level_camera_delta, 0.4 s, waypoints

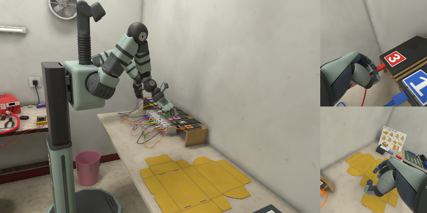R 102 410 1019, 42 87 25, 51 0 -86, 14, tips 14 21 90, 14 58 92, 5 37 63, -8 34 55. L -104 539 1657, 41 88 22, 47 0 -88, 0, tips 15 -31 89, 17 -45 91, 5 -36 61, -9 -34 55. Base. Camera 647, 3 33 94, 100 -8 0

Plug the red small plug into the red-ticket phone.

R500500500500500500501t500500500i500500500m500500500r501500500 L508499503500489500500t500500501i498497501m500500502r500500501 B500500500
